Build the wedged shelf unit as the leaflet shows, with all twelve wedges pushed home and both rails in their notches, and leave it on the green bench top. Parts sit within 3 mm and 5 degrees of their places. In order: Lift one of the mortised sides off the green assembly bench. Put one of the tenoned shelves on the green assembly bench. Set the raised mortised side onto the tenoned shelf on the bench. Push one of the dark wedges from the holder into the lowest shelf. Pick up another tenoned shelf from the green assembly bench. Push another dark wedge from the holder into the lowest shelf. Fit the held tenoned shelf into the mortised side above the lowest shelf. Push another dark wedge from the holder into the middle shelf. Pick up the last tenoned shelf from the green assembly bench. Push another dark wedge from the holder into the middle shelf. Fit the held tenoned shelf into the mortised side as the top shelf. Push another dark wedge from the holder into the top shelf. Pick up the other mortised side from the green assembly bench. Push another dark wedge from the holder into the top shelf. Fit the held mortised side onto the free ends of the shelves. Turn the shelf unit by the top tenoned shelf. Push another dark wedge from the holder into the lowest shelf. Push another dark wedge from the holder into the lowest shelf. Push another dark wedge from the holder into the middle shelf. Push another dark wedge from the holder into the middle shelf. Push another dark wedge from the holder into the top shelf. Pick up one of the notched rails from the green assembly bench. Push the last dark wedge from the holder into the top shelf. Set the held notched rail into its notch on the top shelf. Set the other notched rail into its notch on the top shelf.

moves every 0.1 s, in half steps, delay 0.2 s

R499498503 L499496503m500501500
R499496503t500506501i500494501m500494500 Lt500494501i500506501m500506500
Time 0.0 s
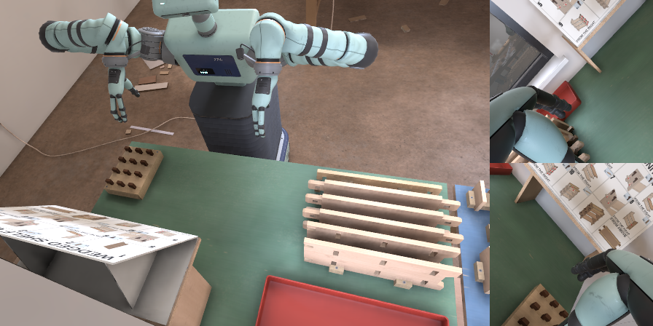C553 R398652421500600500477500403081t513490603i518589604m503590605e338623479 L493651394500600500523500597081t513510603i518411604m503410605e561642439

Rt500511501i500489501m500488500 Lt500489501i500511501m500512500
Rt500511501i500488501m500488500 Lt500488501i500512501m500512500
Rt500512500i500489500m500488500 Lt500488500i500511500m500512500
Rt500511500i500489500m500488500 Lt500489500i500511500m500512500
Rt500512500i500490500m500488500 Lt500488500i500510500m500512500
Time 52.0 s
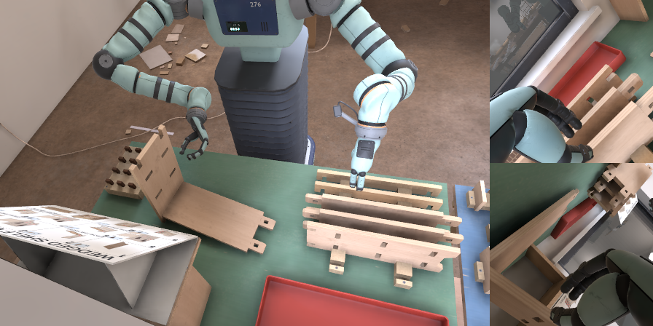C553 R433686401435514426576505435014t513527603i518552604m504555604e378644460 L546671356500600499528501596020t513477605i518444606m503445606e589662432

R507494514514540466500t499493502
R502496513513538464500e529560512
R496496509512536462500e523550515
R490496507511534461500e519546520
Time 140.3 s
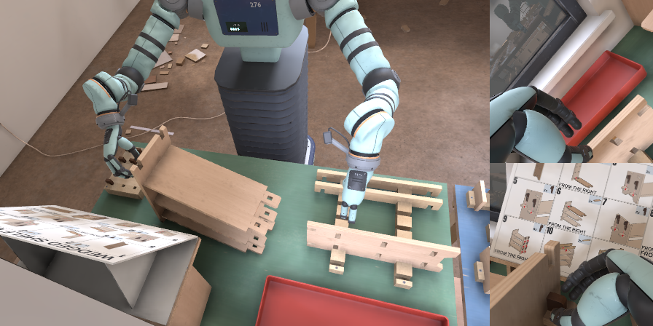C553 R412651367548583472457494410020t512523604i518556605m504556605e385658460 L538669335500600500528500596020t513477604i518444605m503444605e572655418

R433518545491502500500e474534554 L550540466500500500500
R423546560491502500500e469550576 L536542477
R419562566491502500500e474554590 L518542491
R424570570492500497500e483552594 L506542499
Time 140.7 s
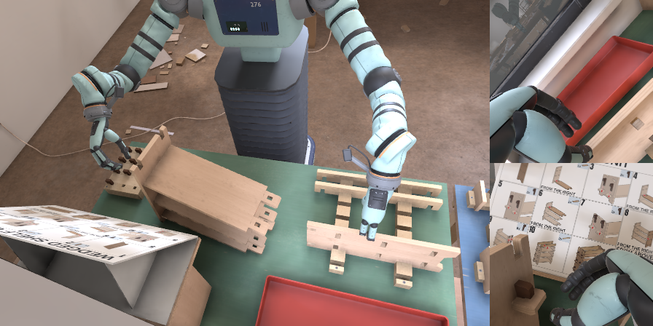C553 R399654375548582467456490411020t512523604i518556605m504556605e379663471 L548678328500600501528500596020t513477604i518444605m503444605e572655418

R432574573494498496500e492550594 L501546502
R442580576496496493500e500546592 L501554502
R451582576498492492500e506540587 L501560502
R458588575503488487500e508530577 L499560503
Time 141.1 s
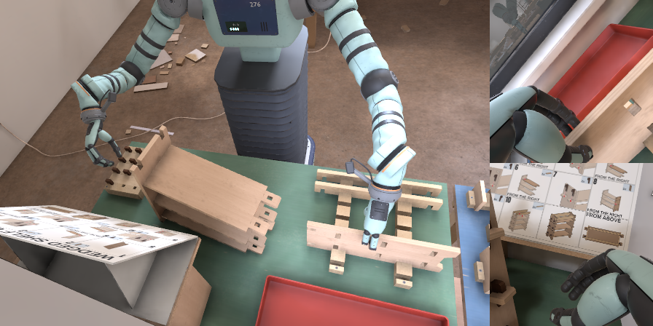C553 R384671390551578463457486411020t512523604i518556605m504556605e376674493 L549689327500600500528500596020t513477604i518444605m503444605e571658420

R461590574506484486500e508520563 L499556503t500498500i500501500m500502500
R462584566510482484500e506510542 L502542504t500496500i500504500m500504500
R463574555511482486500 L502526504t500496500m500504500
R471552540508486489500 L501514502t500496500i500504500m500504500
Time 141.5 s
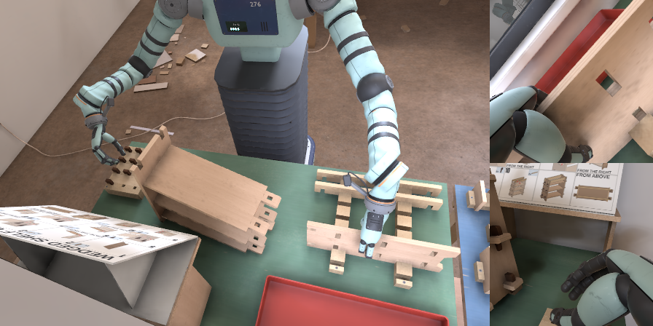C553 R375690406562573472466494406020t512523604i518556605m504556605e378679508 L549702327500600500528500596017t513476604i518446605m503446605e569662421

R482530522505492493500 Lt500496500i500504500m500504500
R491514509 Lt500501500i500504500m500504500
R497506504502498499500 Li500504500m500504500
Li500504500m500505500
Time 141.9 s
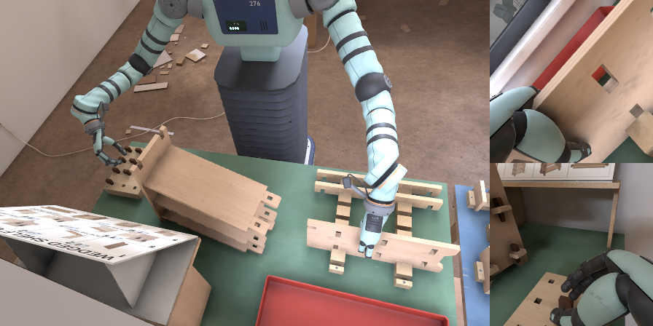C553 R370698413568570480472499404020t512523604i518556605m504556605e377679509 L548702327500600500528500596010t512474605i518451605m503451605e569662421

R502496499503500501500 Lt500498500i500501500m501500500
Lt501488497i500505498m500501499
Lt502480493i499510495m500504497
Lt503475489i499514493m500507496
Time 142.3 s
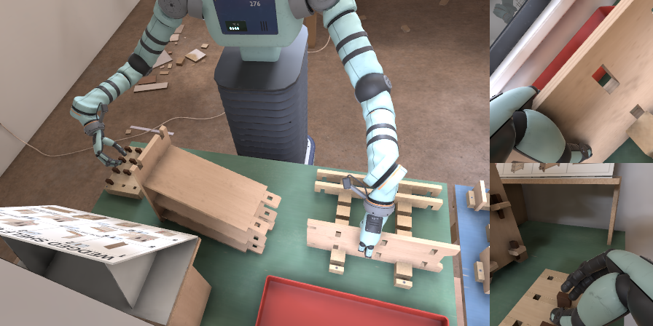C553 R370699413568570481473500404020t512523604i518556605m504556605e377679509 L548702327500600500528500596009t512474605i518453605m504452605e569662421

Lt503476490
Lm501507497
R504498498
hold
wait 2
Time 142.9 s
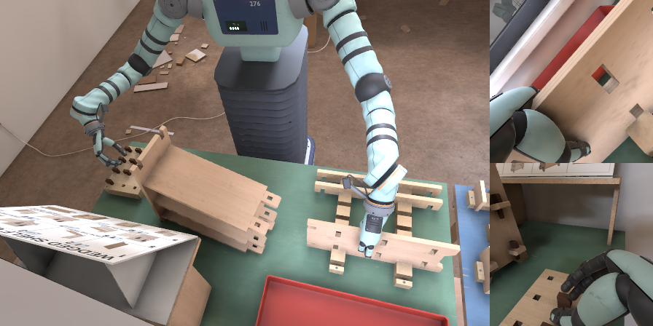C553 R370699412568570481473501404020t512523604i518556605m504556605e377679508 L548702327500600500528500596007t513472604i518454605m504453605e569662421

R503504480
R505512462
R506520463498500501500
R505526475498500501500t500502500i500499500m500497500
R504528489t500505500i500497500m500495500
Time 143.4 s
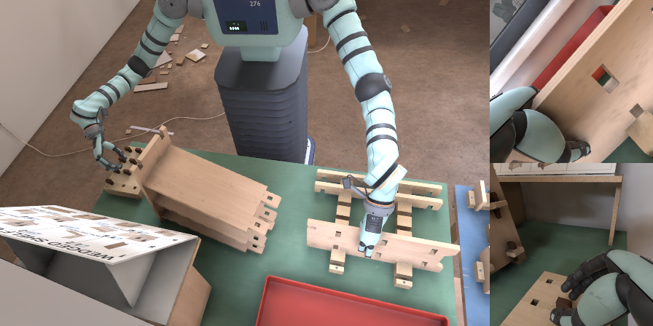C553 R370701407569570481473500404020t512523604i518556605m504556605e378679502 L548702327500600500528500596006t513472604i518454605m504453605e569662421

R503526496i500497500m500495500
R503516501t500504500i500496500m500495500
Rt500504500i500496500m500495500
Rt500504500i500496500m500497500
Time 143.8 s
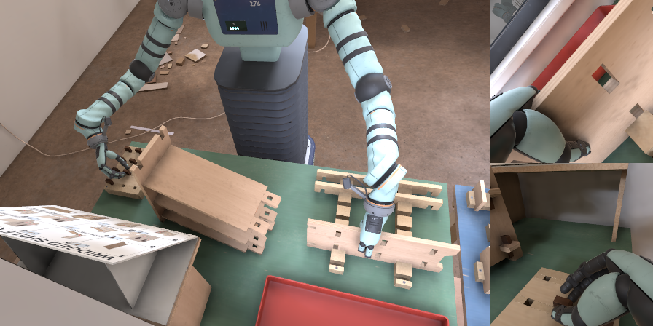C553 R371708405569570481473500404012t513527604i518553605m504551605e380681500 L548702327500600500528500596006t513472604i518454604m504453605e569662421

Ri500496500
Rt501509496i499496498m500497498
Rt502519492i499490496m500493497
R502492499t502520491i499489495m500492496 L502504504
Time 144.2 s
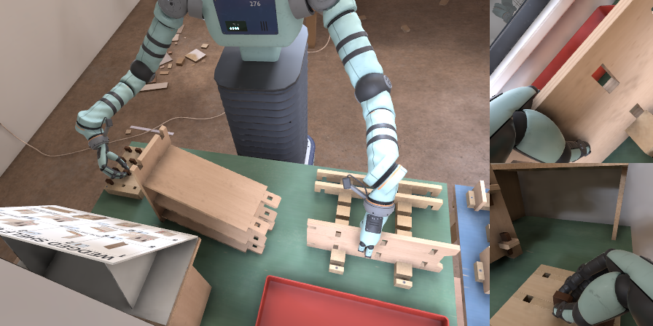C553 R371708405568570480473500404006t513530605i518549605m504548606e380681500 L548702327500600500528500596006t513472604i518454604m504453605e569662421

R502474499t503522490i499487495m501491496 L502490504
R502452499t503523489i500487494 L502472504
R503434501498502501500 L502450504
R506420504496504505500t503522490i500488494m500492496e484486508 L501432506
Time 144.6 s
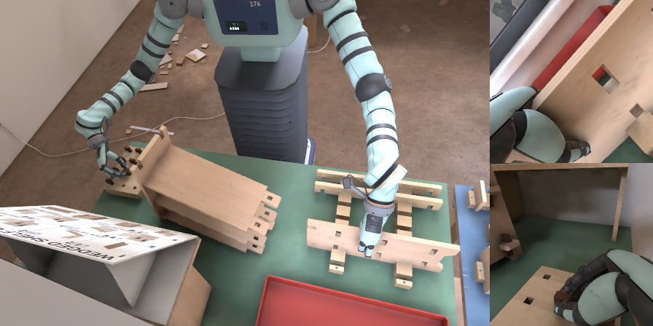C553 R371705404568570481473500404003t512531604i517547604m504547605e379679501 L548702327500600501528499596007t513472604i518453605m504453605e569662421

R518402500493506508500t502520491i498489495e483484506 L500418504
R532384493492506511500e479478502 L499406503
R549380486490506512500t502519492i499490496m500492496 L500400500
R562384480489504510500 L501402502
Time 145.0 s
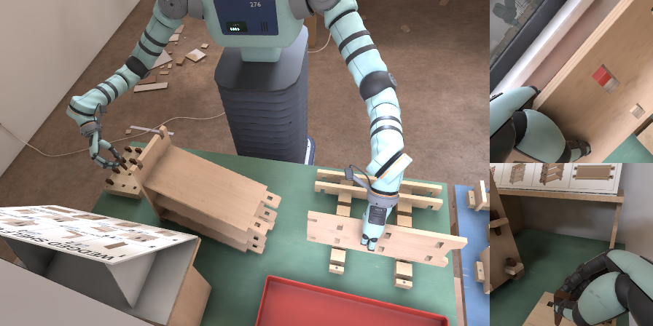C553 R374686404564573476469495405003t513532604i518548604m504548605e374675503 L549687327500600500528500596007t513472604i518453605m504453605e572657419

R571390477491504509500t502518492 L501404502
R578394476492504511500e487468453 L499414503
R585402473492504511500e495468437 L500436504
R592408469491502509500e499464427 L502460504
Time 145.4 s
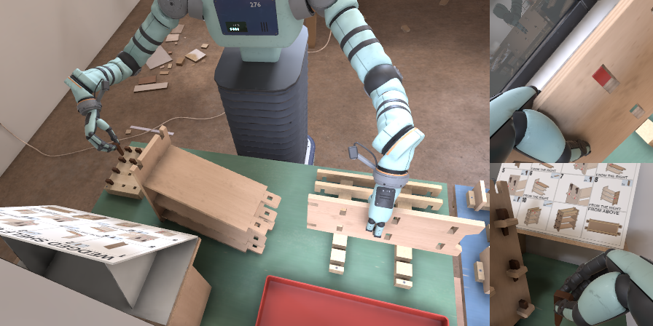C553 R387662399556577468466486407003t513532604i518548604m504548605e370668497 L548667327500600500528500596007t513472604i518453605m504453605e572648415

R598416468491502509500e506462419 L501478502
R602430466492504511500e518466412 L501486502
R595458467493504508500
R582484472494504505500
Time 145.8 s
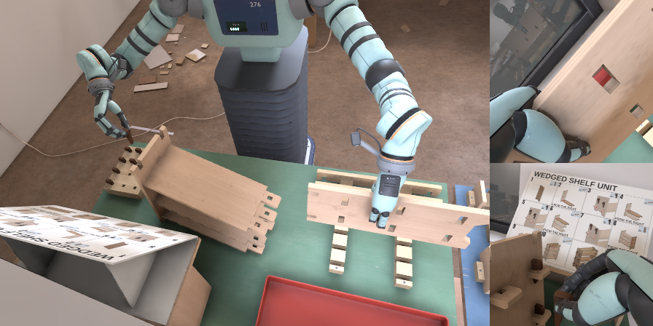C553 R408643391548579462465478409003t513532604i518548604m504548605e371660480 L549660327500600500528500596007t513472604i518453605m504453605e572646414

R556504483496502505500
R529516492
R513514498
R503506501 L497494504
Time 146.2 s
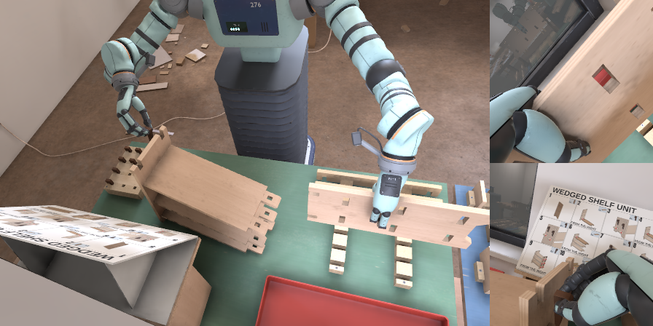C553 R423641385544580459464473410003t513532604i518548604m504548605e377660471 L549660327500600500528500596007t513472604i518453605m504453605e572646414

hold
hold
hold
R500498504
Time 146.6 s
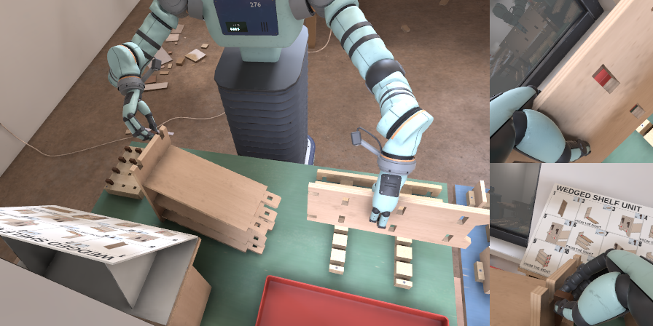C553 R424643385544580459465473410003t513532604i518548604m504548605e378661471 L549660327500600500528500596007t513472604i518453605m504453605e572646414

hold
L498494505
hold
Li499513495m500508496
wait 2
R501504502492502502500 L497494504
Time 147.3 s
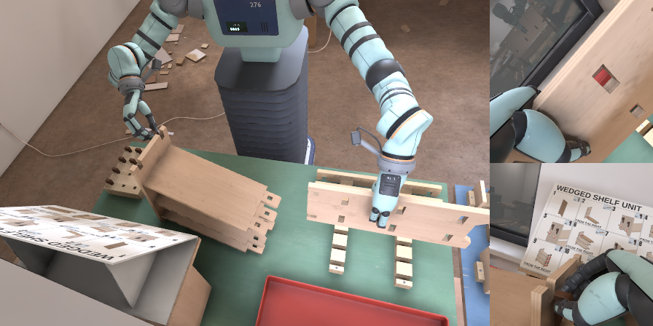C553 R424643385544580459465473410003t513532604i518548604m504548605e378661471 L549660327500600500528500596007t513472604i519453605m504453605e572646414

R502510504487504505500
R500508504491504505500
R500504504
R500502504
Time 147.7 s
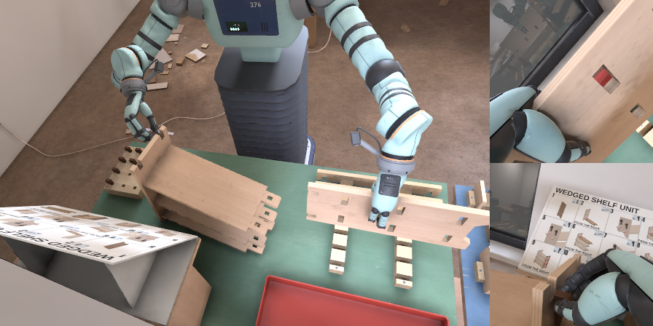C553 R424645385541578453463467413003t513532604i518548604m504548605e379664473 L548660327500600500528500596007t513472604i519453605m504453605e572646414

R500502504502500499500
R500500504509502495500t501517493
R500498504520504490500
R501496502525504487500
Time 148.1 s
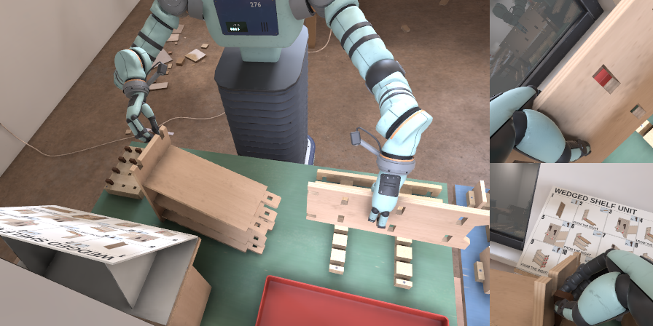C553 R424646385541578454463468413003t513532604i518548604m504548605e379664473 L548660327500600500528500596007t513472604i519453605m504453605e572646414

R500496500528504488500
R497498499522504491500
R496500497514504493500
R495502496507502496500
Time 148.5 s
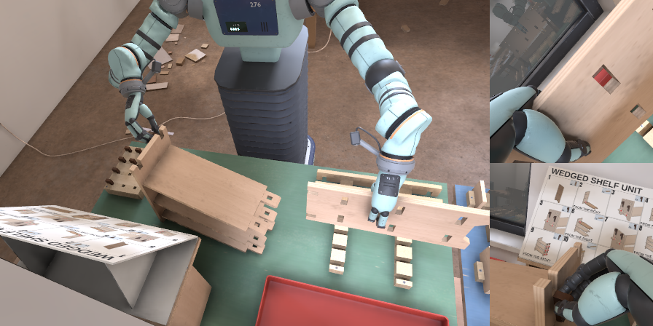C553 R424646385547582467458488410004t512531604i518547604m504548605e378658468 L548660327500600500528500596007t513472604i519453605m504453605e572646414

R495502494
hold
hold
hold
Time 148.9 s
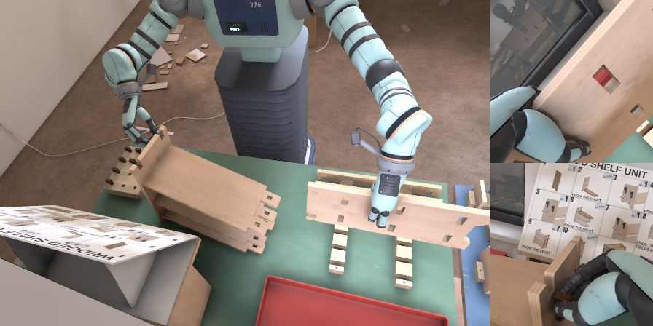C553 R423647383548582471457494410004t512531604i518547604m504548605e378657467 L548660327500600500528500596007t513472604i519453605m504453605e572646414

hold
hold
R497498504
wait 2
R500496504
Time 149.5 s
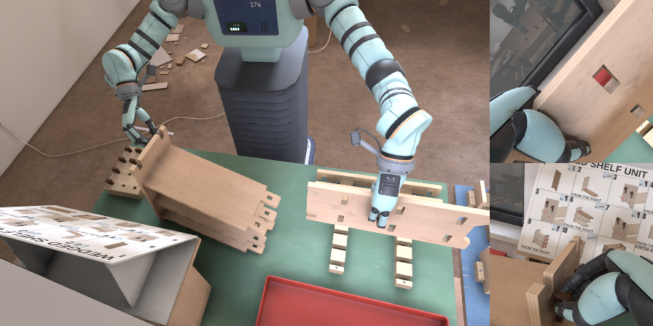C553 R423647383548583471457493410004t513531604i518547604m504548605e378657467 L548660327500600500528500596007t513472604i519453605m504453605e572646414

Ri499492496m500492495
R499498503
R497508504
R496520505t503521491i499490496m500491496e508522507
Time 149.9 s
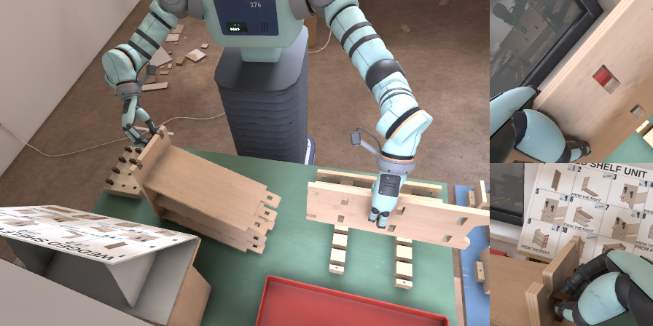C553 R423647384548583471457493410004t513531604i518547604m504547605e378657467 L548660327500600500528500596007t513472604i519453605m504453605e572646414

R494524505t503524489i499487495
R493526504t503524488m501489495
R493522504
R494520505t501518492i498490496m500492496
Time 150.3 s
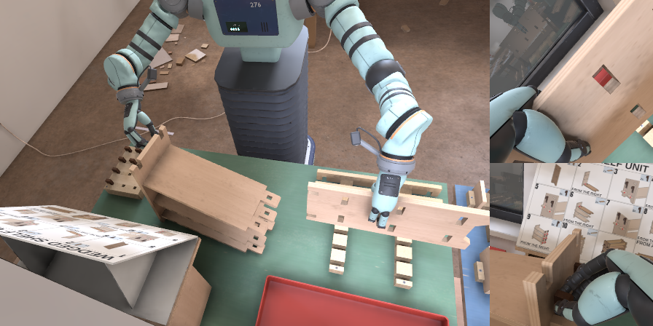C553 R422652384548582471457493410003t513532604i518548604m503548605e379661470 L548660327500600500528500596007t513472604i519453605m504453605e572646414

R495520503502500499500t499506498i499497499m499497499
R496514500t499499500i500501500m498500501
R496512502t499499500i501501500m499502502
R496508502t499499500i501502500m499503502
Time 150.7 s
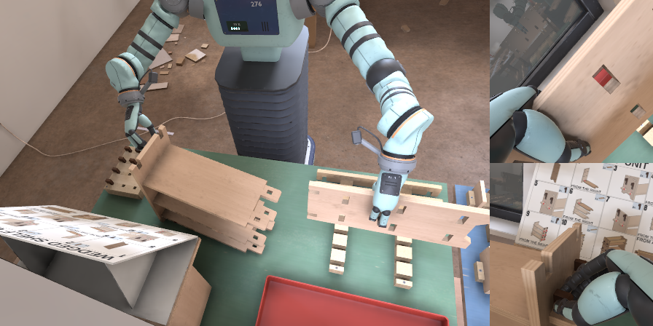C553 R422653384549582470457492410004t514531604i518548604m504548603e379662471 L549660327500600500528500596007t513472604i519453605m504453605e572646414

R496506502t500498500i501503500m499504502 Lt503477490i498514493
R496504502t500495500i501507501m499508502
R497498504t499494500i500509501m499510502
R496496505i499510501m499511502
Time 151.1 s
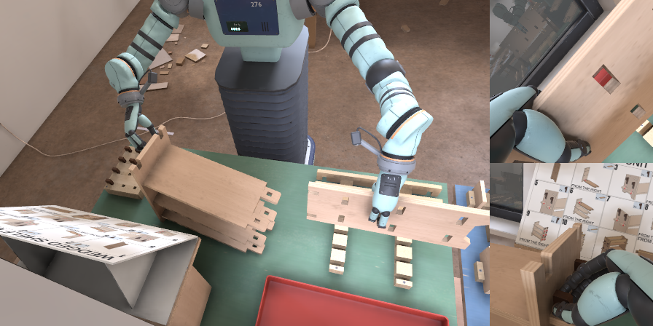C553 R422653384549582470457493410008t513528604i518549604m504548603e379662470 L549660327500600500528500596006t514473604i520454605m504453605e571646414

R495498503i499508501m499510503
Ri499500500m499509503
Ri500496500
Rm499507503
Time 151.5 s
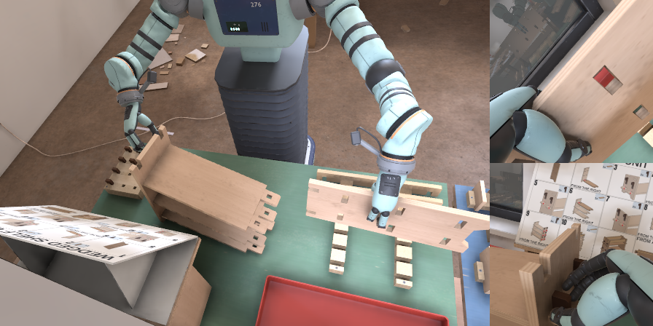C553 R422652384549582471457493410022t513523604i518560605m504555604e378661470 L548660327500600500528500596006t514473604i521454605m504453605e572646414

R495496503t500498500i500500501m499509503
R488480508i500501500
R480460513499496503500m499503501
R480452513496480511500m500496499
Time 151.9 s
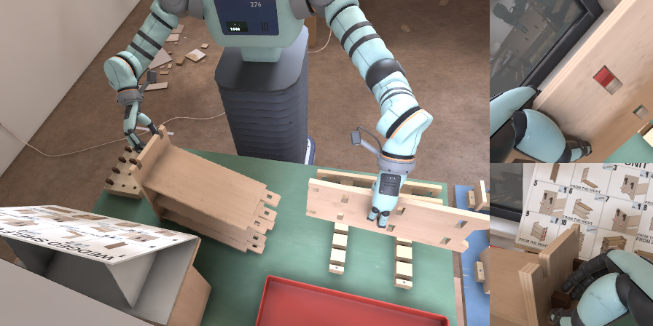C553 R421652384549582471457494410025t512522604i518557606m503562607e378660470 L548660327500600500528500596006t514473604i521454605m504453605e572646414

R485454510496462518500m501494498 L501494506
R487454505493454522500e496470484
R488454499493452522500e502470477
R494452492496452522500e506462468
